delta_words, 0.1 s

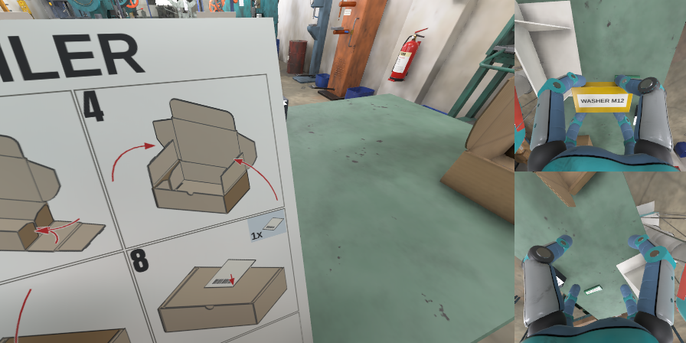R 233 -59 219, 0 100 0, -86 0 -50, 101, tips 0 -57 123, 57 0 123, 0 57 123, -57 0 123. L -246 -58 211, -1 100 0, -87 -1 49, 63, tips 0 37 123, 36 0 123, 0 -39 123, -38 0 123. Base. Head 0 40. Camera 268, 0 64 77, 100 0 0

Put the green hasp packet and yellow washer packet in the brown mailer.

R up 1 near 2 open 1t500500500i500500500m500500500r500500500 L up 1 near 2 tipaway 0 close 15t500487496i481499495m498521495r520499495 B500497533
